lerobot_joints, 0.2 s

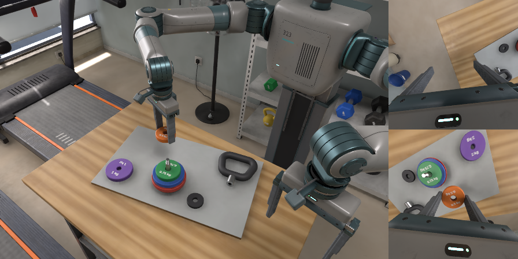R joints 92 37 -92 99 -88 89 -108, 620 -183 1004, -1 0 -100, -16 -99 0, 71. L joints 103 45 -94 79 -82 97 -145, 687 355 1118, 0 0 -100, 0 -100 0, 128. Torso joints 745. Base. Camera 1069 415 1698, -52 -52 -67, -72 70 1
{"right_j1.pos": 91.6, "right_j2.pos": 36.6, "right_j3.pos": -91.6, "right_j4.pos": 99.4, "right_j5.pos": -88.5, "right_j6.pos": 89.2, "right_j7.pos": -108.0, "right_grip.pos": 55, "left_j1.pos": 103.3, "left_j2.pos": 44.8, "left_j3.pos": -93.9, "left_j4.pos": 79.3, "left_j5.pos": -81.9, "left_j6.pos": 97.0, "left_j7.pos": -145.2, "left_grip.pos": 100, "t1.pos": 745.1, "forward.pos": 0.0, "left.pos": 0.0, "turn_left.pos": 0.0}

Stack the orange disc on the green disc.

{"right_j1.pos": 92.6, "right_j2.pos": 27.0, "right_j3.pos": -91.2, "right_j4.pos": 88.1, "right_j5.pos": -87.7, "right_j6.pos": 89.8, "right_j7.pos": -109.8, "right_grip.pos": 47, "left_j1.pos": 103.2, "left_j2.pos": 44.9, "left_j3.pos": -93.9, "left_j4.pos": 79.6, "left_j5.pos": -82.0, "left_j6.pos": 96.8, "left_j7.pos": -145.1, "left_grip.pos": 100, "t1.pos": 747.2, "forward.pos": 0.0, "left.pos": 0.1, "turn_left.pos": 0.0}
